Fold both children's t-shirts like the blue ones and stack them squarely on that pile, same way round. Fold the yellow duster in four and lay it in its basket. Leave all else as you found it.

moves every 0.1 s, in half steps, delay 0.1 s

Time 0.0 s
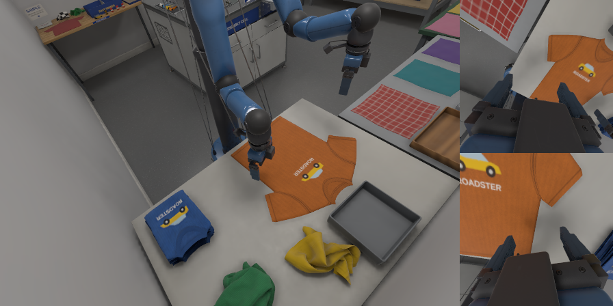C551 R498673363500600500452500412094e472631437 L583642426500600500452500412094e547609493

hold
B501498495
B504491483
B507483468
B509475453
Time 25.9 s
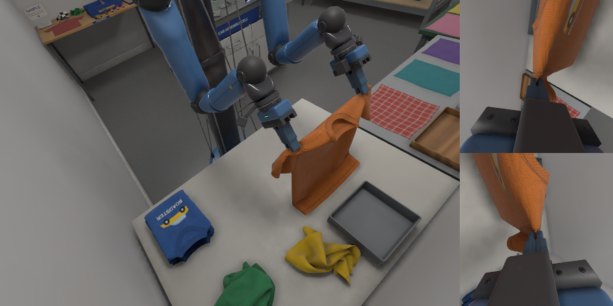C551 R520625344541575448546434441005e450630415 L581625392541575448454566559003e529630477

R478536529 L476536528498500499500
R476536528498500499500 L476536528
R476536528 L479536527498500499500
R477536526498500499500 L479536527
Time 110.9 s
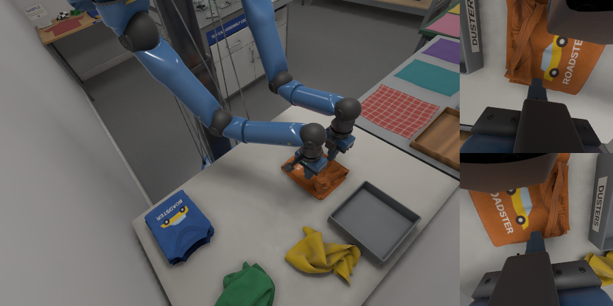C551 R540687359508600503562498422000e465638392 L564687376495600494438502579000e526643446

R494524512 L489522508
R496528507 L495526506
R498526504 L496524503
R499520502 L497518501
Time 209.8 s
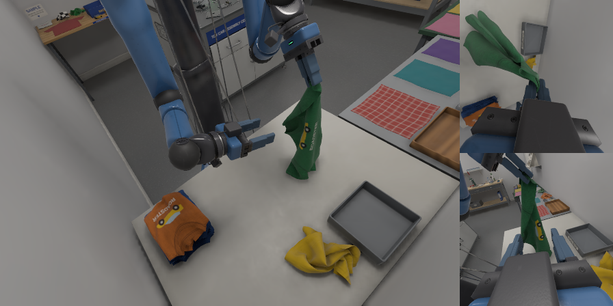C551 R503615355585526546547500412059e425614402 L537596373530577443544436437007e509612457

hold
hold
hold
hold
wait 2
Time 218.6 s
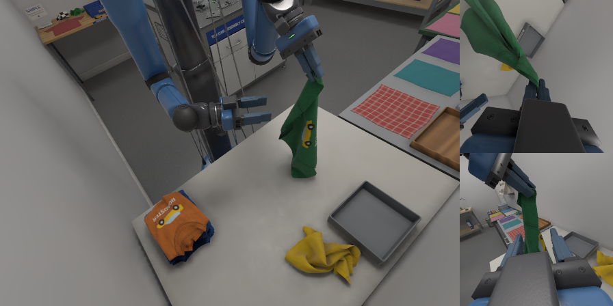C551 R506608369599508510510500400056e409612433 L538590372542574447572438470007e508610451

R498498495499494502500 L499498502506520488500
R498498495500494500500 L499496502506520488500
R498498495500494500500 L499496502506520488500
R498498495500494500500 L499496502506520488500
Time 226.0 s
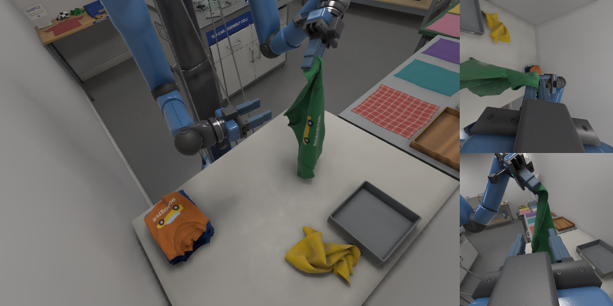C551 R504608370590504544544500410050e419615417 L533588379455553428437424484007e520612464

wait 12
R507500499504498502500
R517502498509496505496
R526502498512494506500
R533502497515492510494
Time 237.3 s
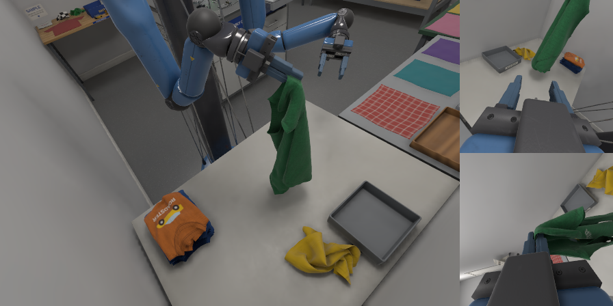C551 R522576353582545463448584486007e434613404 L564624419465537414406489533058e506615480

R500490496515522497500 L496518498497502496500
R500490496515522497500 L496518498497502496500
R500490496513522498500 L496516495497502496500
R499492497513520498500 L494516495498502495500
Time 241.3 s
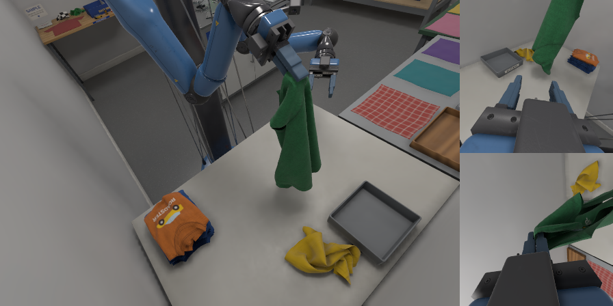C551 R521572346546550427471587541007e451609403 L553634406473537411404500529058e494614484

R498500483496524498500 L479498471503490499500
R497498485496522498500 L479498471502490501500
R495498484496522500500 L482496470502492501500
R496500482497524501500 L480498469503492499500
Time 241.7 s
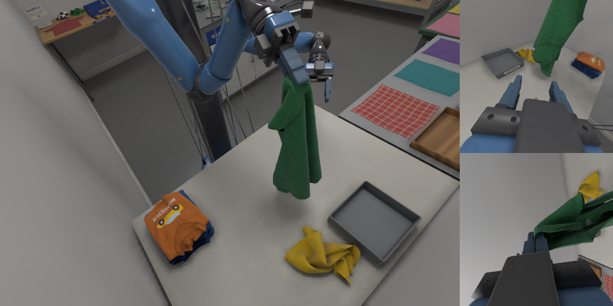C551 R521572342533547418479588543007e454607404 L549634400480539410402499522058e490613488

R498500483498524499500 L479498471503492499500
R499498484496524498500 L479498471503492499500
R497500485496524500500 L481498472503492499500
R495500484496524500500 L482496470503492499500
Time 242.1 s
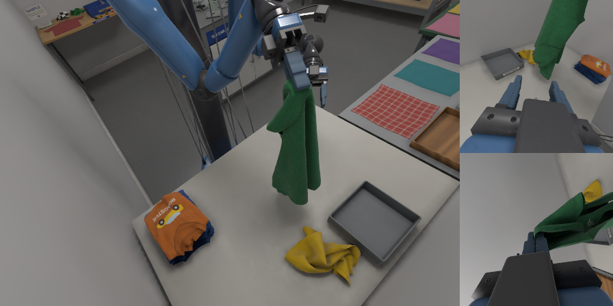C551 R520572338517545412488589544007e459605403 L544633393486542410401499516058e488612492

R498498483496522500500 L480498469502492501500
R498498483496522500500 L479498471502492501500
R498500483496524498500 L479498471503490499500
R497500485498524499500 L479498471503490499500
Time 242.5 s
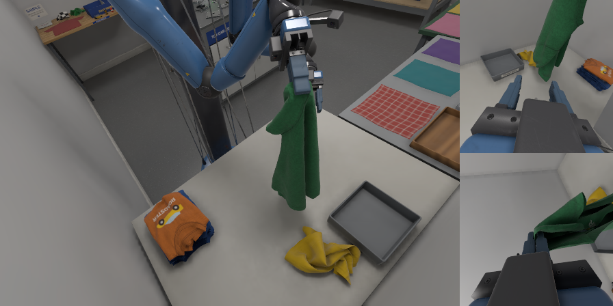C551 R519572334501542409495591542007e463603402 L539633386491544410400499509058e489612496

R497498485497522501500 L479498471503492499500
R498500483496522500500 L480498469503492499500
R498500483496524498500 L480498469503492499500
R498500483496524498500 L480498469502492501500
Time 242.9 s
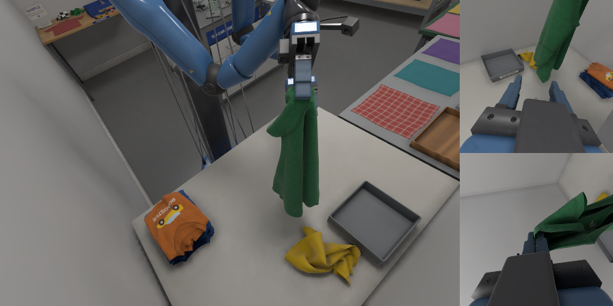C551 R519572331484540410503592540007e468600401 L535633379498546411400500502058e492612499

R498498483496522500500 L481498472502492501500
R497498485496522500500 L479498471503492499500
R497500485496524498500 L480496469503492499500
R496500482498524499500 L480498469504492500500
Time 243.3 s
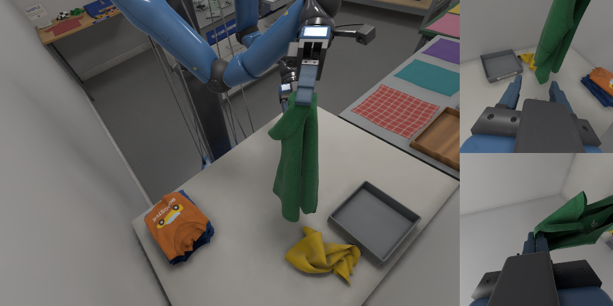C551 R518572327468537413511593536007e473596398 L530632373504547412400500496058e497613498

R496500482497522501500 L479498471503492499500
R497498485496522500500 L481498472502492501500
R498498487496520498500 L483498476502494501500
R498498490498516499500 L485498481503494499500
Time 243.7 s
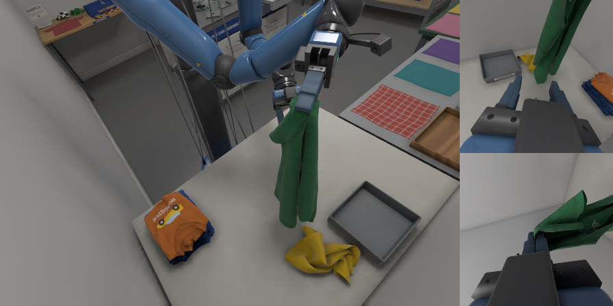C551 R517572323453535419517594531007e478591394 L526632366509549413401500489058e501614495

R499500493498510499500 L489498487
R499500497498504499500 L495498493
R498498499
R499498502500500500500
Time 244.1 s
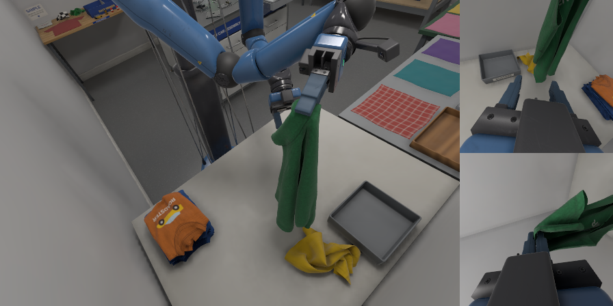C551 R517572322448535422519594529007e480588392 L524632363511550414401501487058e502614492

hold
hold
hold
hold
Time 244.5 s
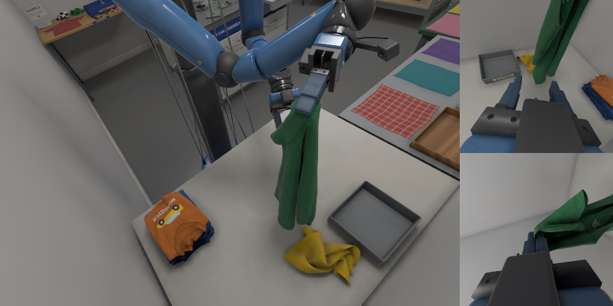C551 R517572322448535422519594529007e481588392 L524632364511550414401500487058e502614492

hold
hold
hold
hold
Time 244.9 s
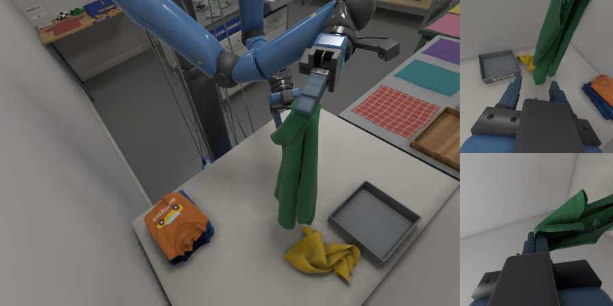C551 R517572322448535422519594529007e480588392 L524632364511550414401500487058e502614492

hold
hold
hold
hold
hold
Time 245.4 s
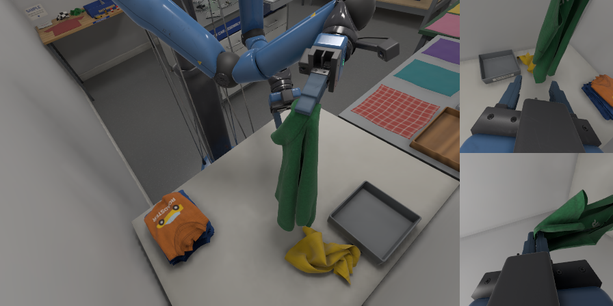C551 R517572322448535422519594529007e480588392 L524632364511550414401500487058e502614492

hold
hold
hold
hold
L496500491498498499497
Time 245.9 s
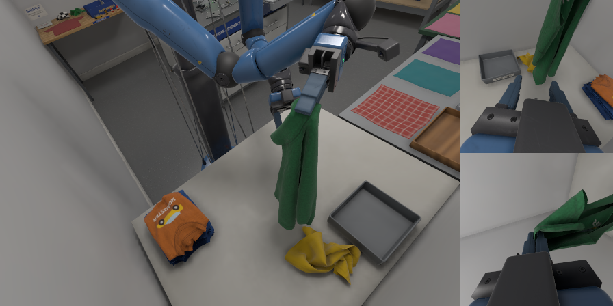C551 R517572322448535422519594529007e480588392 L524632364511550414401500487058e502614492

L494500481497496501495
L493500469496494500500
L493502462494492499500
L494502459494492499496
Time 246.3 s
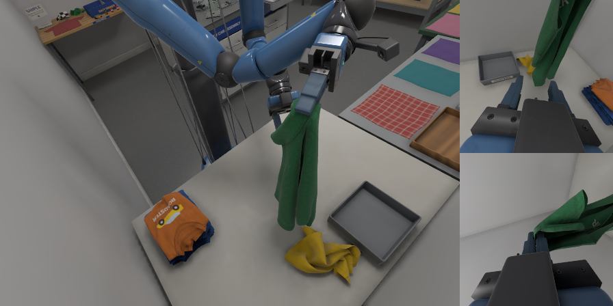C551 R517572322448535422519594529007e480588392 L523632360514548413401500484053e503614489

L495502457494492499492
L496500455492490498500
L498502456492490498496
L500504457494492499500
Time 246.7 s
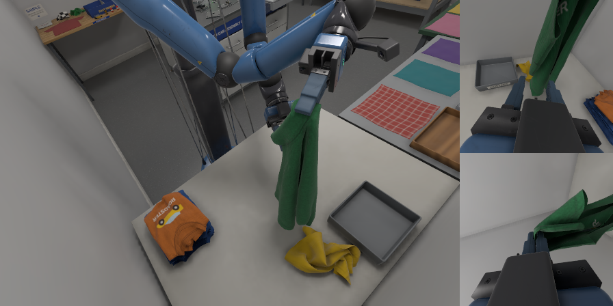C551 R517572322448535422519594529007e480588392 L522632350520543412403500478045e505615481

L503504459494492499500
L505504460495492497500
L507506461496494498500
L509510462
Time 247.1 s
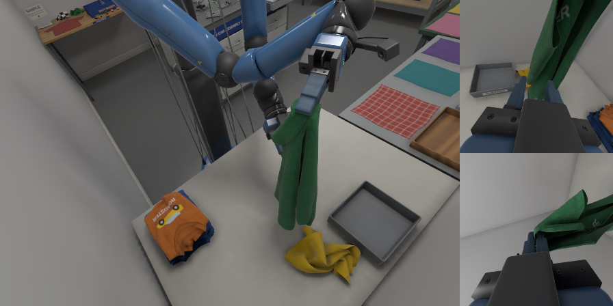C551 R517572322448535422519594529007e480588392 L522634340527538412404500471041e505614472

L510514463498500499497
L512516464
L512516468
L510512476
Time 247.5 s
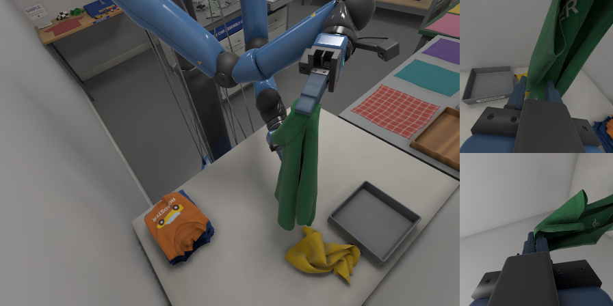C551 R517572322448535422519594529007e480588392 L524637331528537411405500470038e505613463

L508508484
L505504491
hold
hold
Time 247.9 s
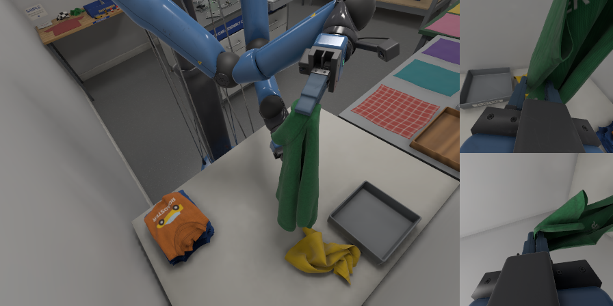C551 R517572322448535422519594529007e480588392 L526639327528537411405500470038e506612459

hold
hold
hold
hold
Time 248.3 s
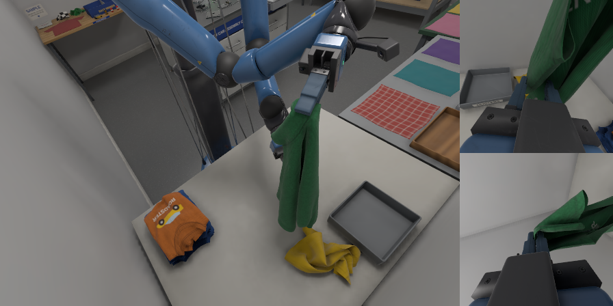C551 R517572322448535422519594529007e480588392 L526639327528537411405500470038e506612459

hold
hold
hold
hold
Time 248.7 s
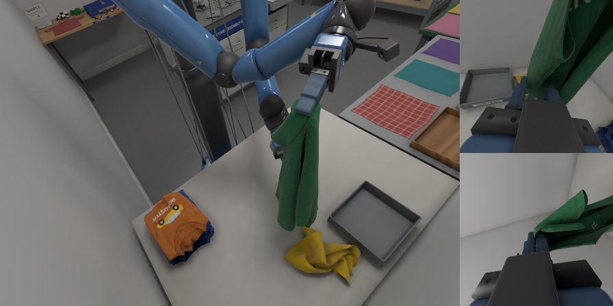C551 R517572322448535422519594529007e480588392 L526639327528537411405500470038e506612459

L500500500500500500490
hold
hold
hold
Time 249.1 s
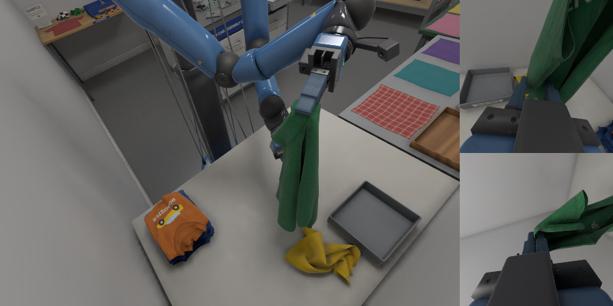C551 R517572322448535422519594529007e480588392 L526639327528537411405500470038e506612459

hold
hold
L502498501500500500490
hold
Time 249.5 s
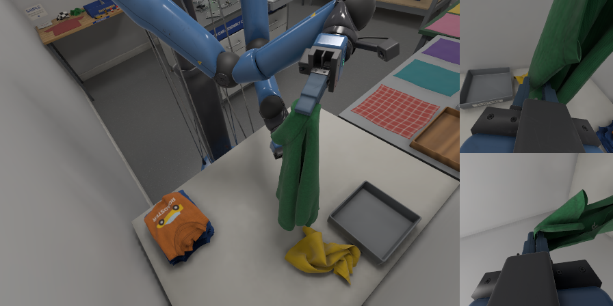C551 R517572322448535422519594529007e480588392 L526639327528537411405500470028e506612459

hold
hold
L499500502500500500491
L501500503
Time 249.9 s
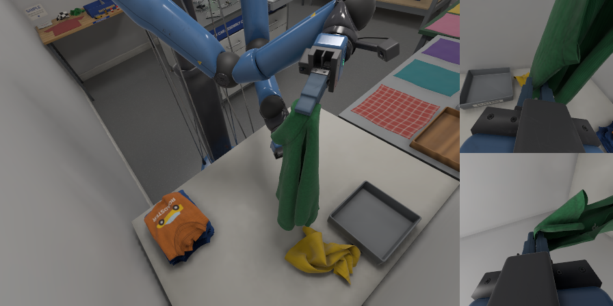C551 R517572322448535422519594529007e480588392 L526639327528537411405500470018e506612459

hold
hold
L500500500500500500495
L502500501
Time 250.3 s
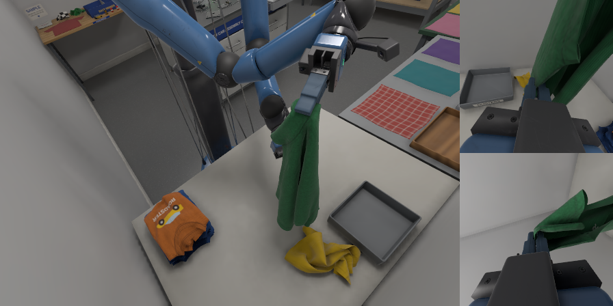C551 R517572322448535422519594529007e480588392 L526639327528537411404500470009e506612459

hold
hold
hold
hold
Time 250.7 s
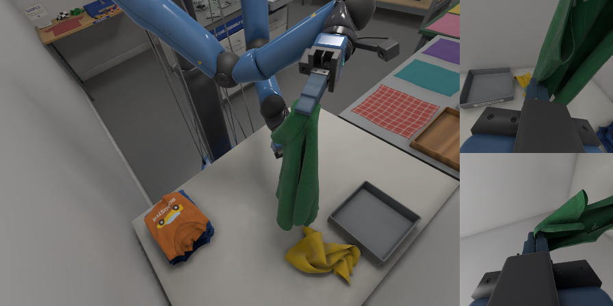C551 R517572322448535422519594529007e480588392 L527639327528537411405500470003e506612459

hold
hold
L500498500500500500490
hold
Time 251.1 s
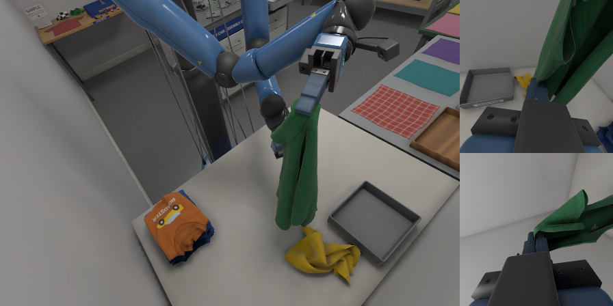C551 R517572322448535422519594529007e480588392 L527639327528537411404500470003e506612459

hold
L500500500
hold
hold
hold
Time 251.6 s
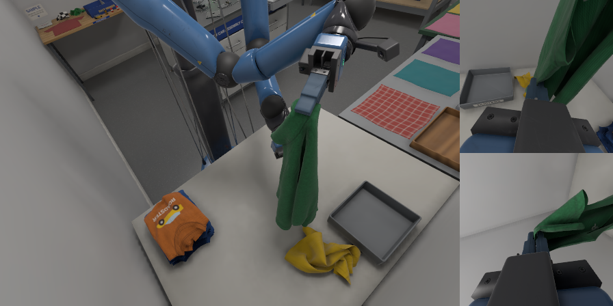C551 R517572322448535422519594529007e480588392 L527639327528537411404500470002e506612459

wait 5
R498498499502496501500 L508494506504500497500
R497500496504492500500 L515488515507504495500
R496500495506488501500 L523484521509506491500
R493500496506484501500 L527480526514508487500
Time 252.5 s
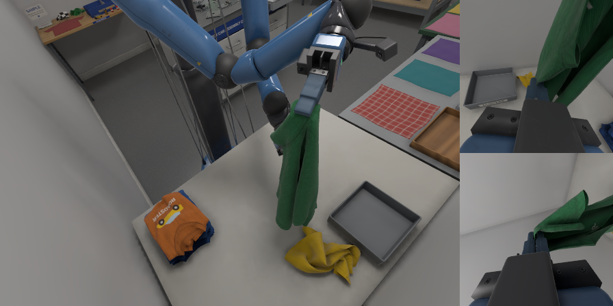C551 R517572321451536421518593532007e480589392 L529637329527540412404504472002e506612460

R493502496509480500500 L531476527515510485500
R493502496509478500500 L531474527515510483500
R491504495509478500500 L531472527517510484500
R492504494509478500500 L531472527517512484500
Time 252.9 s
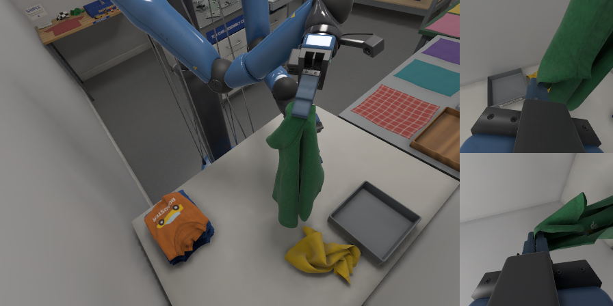C551 R515573320464542416512591540007e475593393 L536632335526546415404518481002e507613463

R492506494511480501500 L529472526517512484500
R492506494511480501500 L527472526515510483500
R492506494509478500500 L526470523515510483500
R492506494509478500500 L525470522517510484500
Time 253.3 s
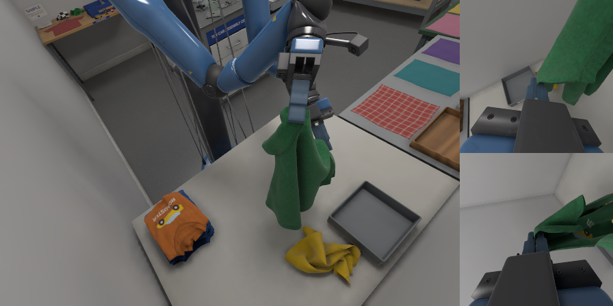C551 R513574319478548415504587549007e470596393 L543626341525554419406532492002e509613464

R490508493509478500500 L525470522517510484500
R490510493509480500500 L523470521517510484500
R490514493511480501500 L523466521515510483500
R490514493511478501500 L521466520515512483500
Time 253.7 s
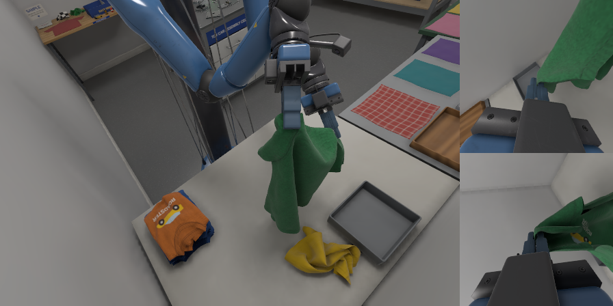C551 R512576317492554416495584555007e465600392 L548619346525560424410544505002e511613462

R490516493509478500500 L521468520517512484500
R490518493509478500500 L520466517517510484500
R490518493511478501500 L517466515517510484500
R490518493511480501500 L515470515517510484500
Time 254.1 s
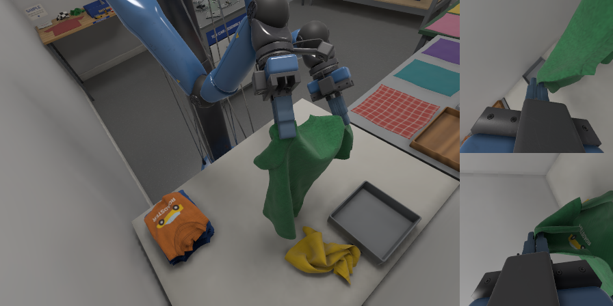C551 R509580315506561421485579559007e459602391 L553611350527566430418553519002e513611457

R491518495509480500500 L514470512515510483500
R493518496508478502500 L512472511515510483500
R495516497511478501500 L511474510517510484500
R495518497511478501500 L511474508517512484500
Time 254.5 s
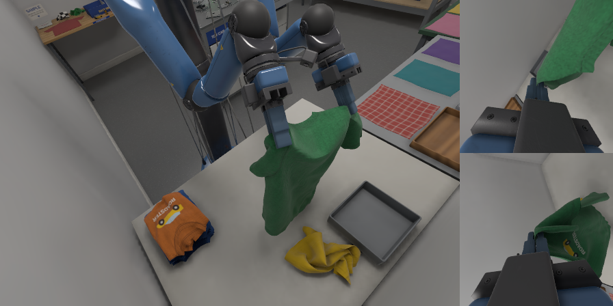C551 R508584314518566427475575562007e454604389 L556605353531571436427560532002e515610452

R494520495509478500500 L510474507517512484500
R494520495509478500500 L510474507517510484500
R495518497511478501500 L508476506515510483500
R496520498511480501500 L506478505515510483500
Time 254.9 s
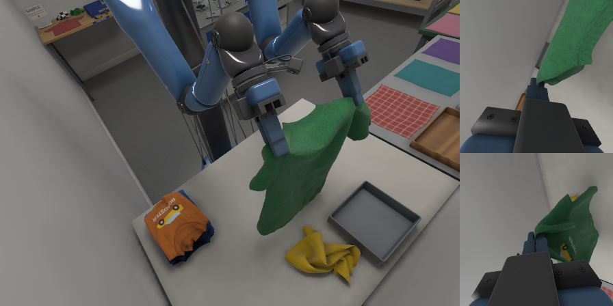C551 R507589313530571437464570562007e450606387 L558599354534574443438564546002e517607446

R496520498509480500500 L506480505515510485500
R496518498509482500500 L504482505514510487500
R498516499506486501500 L501486503512508490500
R498510499504490500500 L500490500508504493500
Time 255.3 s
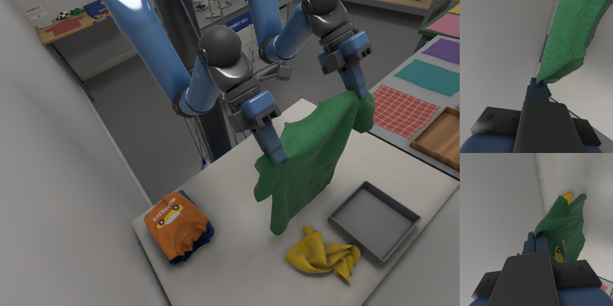C551 R506593313538576447455565561007e446606385 L560595355539576448450565557002e518605442

R498504499502494501500 L501494503505502496500
hold
R499498502500500500500
hold
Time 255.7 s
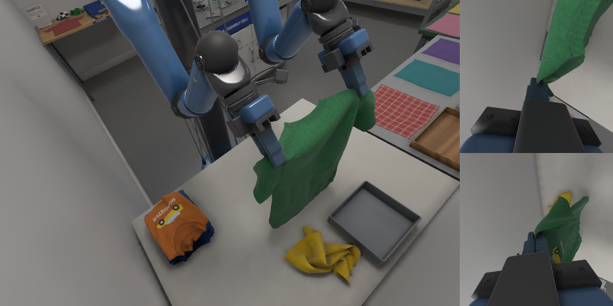C551 R506594312540576449452564560007e445606385 L560594355540577450452564560002e518604440

R499500502 L500500500
hold
hold
hold
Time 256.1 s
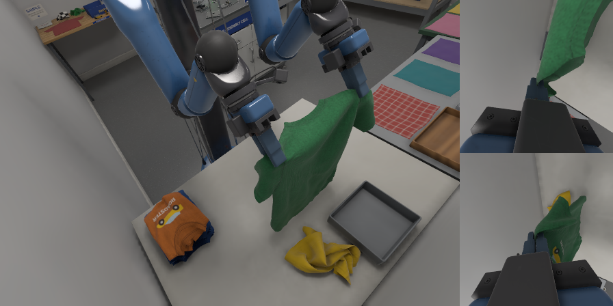C551 R506594313540576449452564560007e445606385 L560595355540577450452564560002e518604440

hold
hold
hold
hold
hold
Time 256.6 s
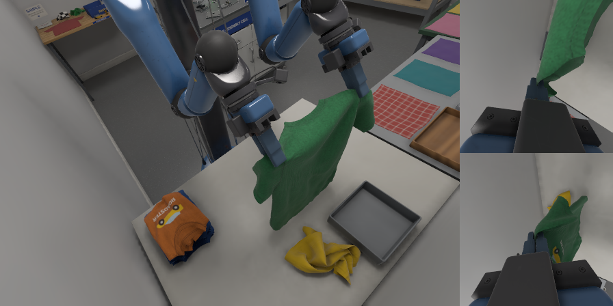C551 R506594313540576449452564560007e445606385 L560595355540577450452564560002e518604440

hold
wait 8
R501500498499496502500 L501500498501502498500
R505502496497492505500 L505502496502504496500
R506504492494488508500 L508504493504506497500
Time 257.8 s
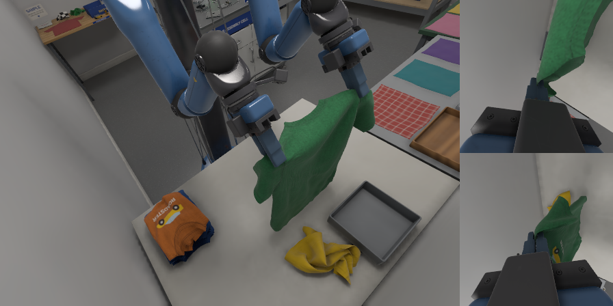C551 R506595313540577449451564559007e445606385 L560595355540577450453564560002e518604440

R507506490493486510500 L509504491505508496500
R508506489492484511500 L510504489505510496500
R509506487492482511500 L510506489505510496500
R509506487492482511500 L510506489505510494500
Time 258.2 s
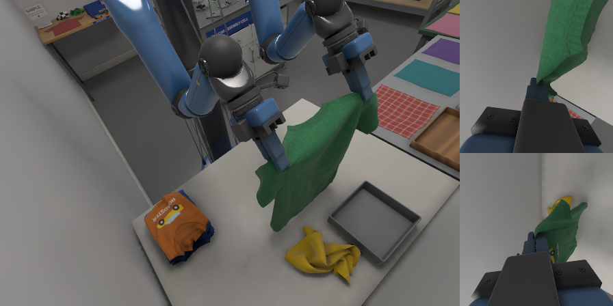C551 R507596310539577450441563550007e446606384 L562596353539577450458564565002e519604439

R508506489492482511500 L510506489505508494500
R508506489492482511500 L510506489505508494500
R509506487492482511500 L510506489507510495500
R509506487491482513500 L511506488506510497500
